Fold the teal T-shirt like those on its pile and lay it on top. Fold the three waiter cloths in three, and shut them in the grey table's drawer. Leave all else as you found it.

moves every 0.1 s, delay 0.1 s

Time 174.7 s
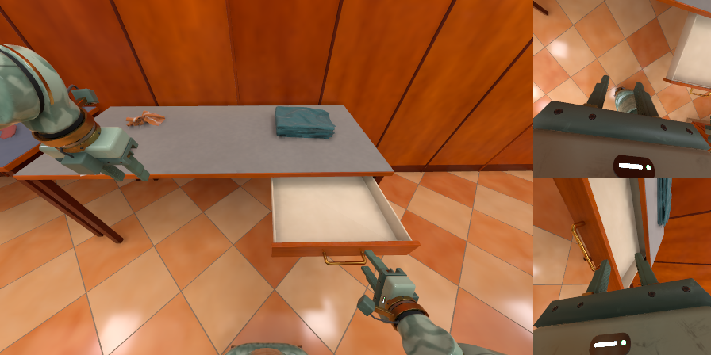C545 R570630292500546589500411546044e631571221 L427570315500596527600500500044e370537260 E500545

R500478500e498482489 L500479500e502476497
R500482499e497484488 L500482500500500500500e502477497
R500488499499500500500e495489488 L500488500e501480497
R500494500e496495489 L500494500e501488498
Re498500493 L499498500500500500500
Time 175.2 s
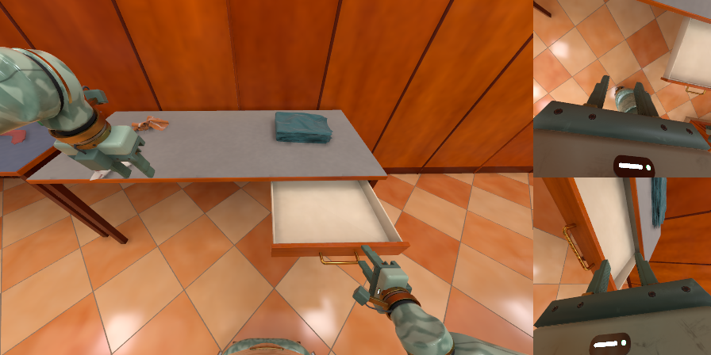C545 R570632296500547588500412547044e629576219 L427573319500596526600500500044e371537262 E500545

hold
L500499500
hold
hold
R501498502499502500500 L499500500
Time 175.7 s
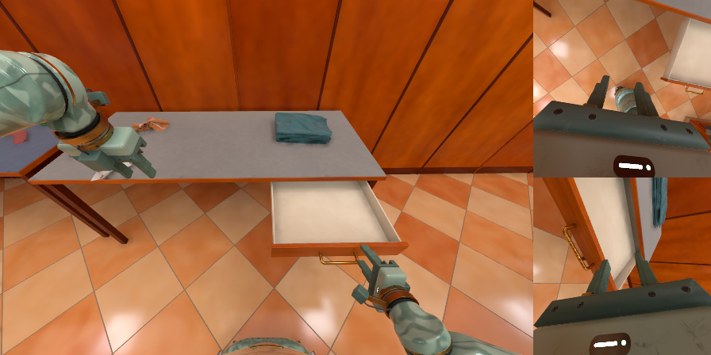C545 R570632296500547588500412547044e629576219 L426573319500597526600500500044e371538262 E500545

R501498505497504500500 L499502500
R501497507496506500500 L498504499
R501497508495506501500 L498505499
R502496509494507501500 L498506499
R503496510493508501500 L498506500
